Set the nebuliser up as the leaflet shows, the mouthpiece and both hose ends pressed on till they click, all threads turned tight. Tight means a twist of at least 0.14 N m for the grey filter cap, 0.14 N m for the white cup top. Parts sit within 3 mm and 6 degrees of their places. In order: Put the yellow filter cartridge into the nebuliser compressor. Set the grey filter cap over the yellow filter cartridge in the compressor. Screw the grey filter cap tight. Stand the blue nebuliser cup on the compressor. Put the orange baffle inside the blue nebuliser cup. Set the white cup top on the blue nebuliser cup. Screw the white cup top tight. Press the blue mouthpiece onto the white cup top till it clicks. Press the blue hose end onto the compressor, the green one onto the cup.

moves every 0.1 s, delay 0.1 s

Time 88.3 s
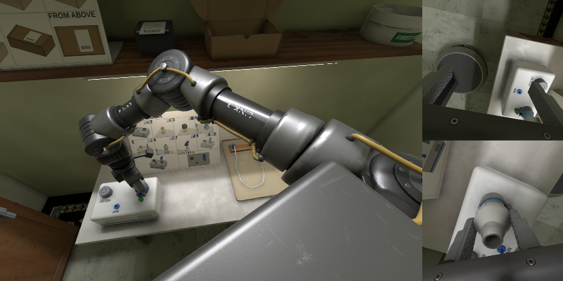C550 R432650321500600500568500427048e484549332 L379610265500600500491500600110e354522213 E469550

hold
hold
hold
R500501500500516500500
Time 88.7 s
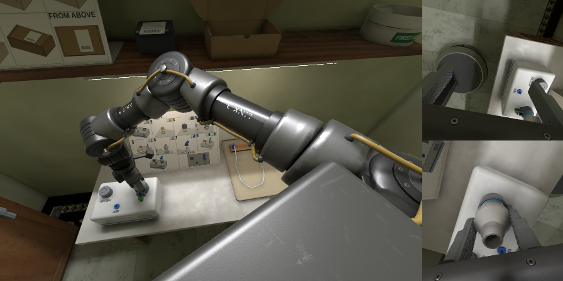C550 R432651321500600500568500427048e484550332 L379610265500600500491500600110e354522213 E469550

R500502500500532500500
R501502500500546500500
R501502500500552501500
R500502500500555500500
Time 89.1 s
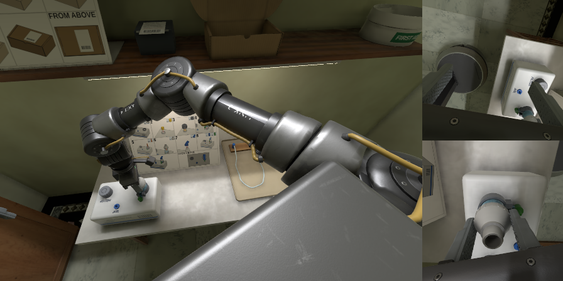C550 R432651321500600500529500404048e485553333 L379610265500600500491500600110e354522213 E469550

R500502500500556500500
R500502500500556500500e501510501
R500502500501556500500e499505499
R500502500501556500500e497500498
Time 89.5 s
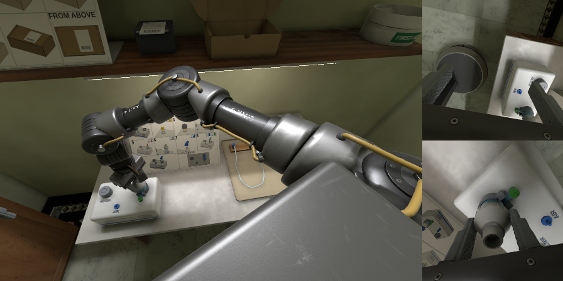C550 R432651321500600500447500415048e487559334 L379611265500600500491500600110e354522213 E469550

R500502500501557500500e498500498
R500502500500556500500e498501499
R500502500500556500500e499501499
R500502499500556500500e499502499
